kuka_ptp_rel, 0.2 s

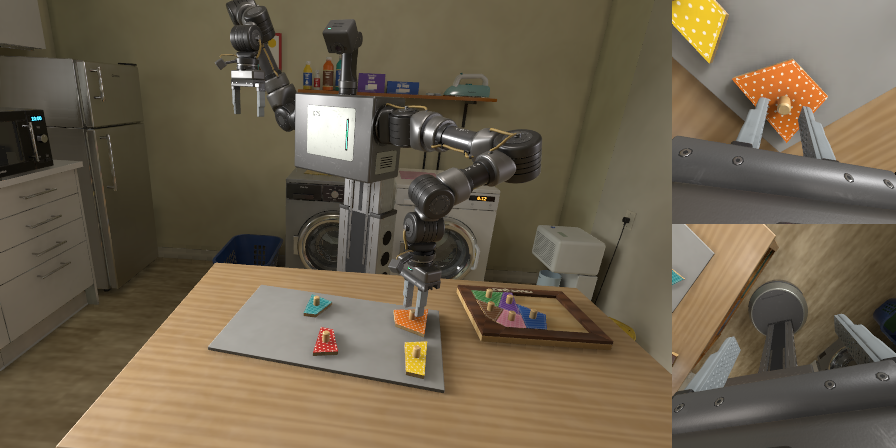R joints 161 19 -121 122 -49 54 -166, 360 -140 473, 0 0 -100, 0 -100 0, 110. L joints 79 78 -103 113 -70 -11 -78, 358 504 53, 0 0 -100, -37 -93 0, 36. Torso joints 765. Base. Camera 1127 900 543, -72 -62 -32, -66 75 5

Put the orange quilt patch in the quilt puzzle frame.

R: PTP_REL {A1 0.02, A2 0.06, A3 0.00, A4 0.06, A5 0.00, A6 -0.02, A7 0.00}
L: PTP_REL {A1 -1.38, A2 -0.63, A3 -0.42, A4 -1.06, A5 1.70, A6 -0.61, A7 -0.67}
